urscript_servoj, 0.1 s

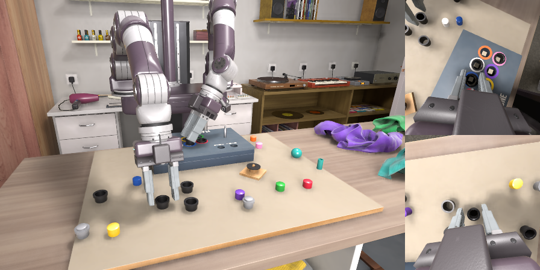R joints -5 54 15 55 0 41 0, 656 -140 42, 26 2 -97, 8 -100 0, 42. L joints -17 3 55 87 62 32 -112, 429 -28 88, 14 -53 -84, -97 -24 0, 30. Torso joints 685. Base. Camera 1133 -192 353, -90 26 -34, 28 96 0
servoj([-0.0838, 0.9409, 0.2538, 0.9666, -0.0067, 0.7114, 0.0060]) # right
rq_move(141) # right
servoj([-0.2896, 0.0483, 0.9569, 1.5176, 1.0736, 0.5589, -1.9589]) # left
rq_move(173) # left
set_torso([0.685])
set_base([0.000, 0.000, 0.0000])

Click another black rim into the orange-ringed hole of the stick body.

servoj([-0.0828, 0.9485, 0.2527, 0.9609, -0.0061, 0.7109, 0.0043]) # right
servoj([-0.2873, 0.0651, 0.9837, 1.4946, 1.0999, 0.5513, -1.9912]) # left
rq_move(255) # left
set_base([0.000, 0.000, 0.0001])
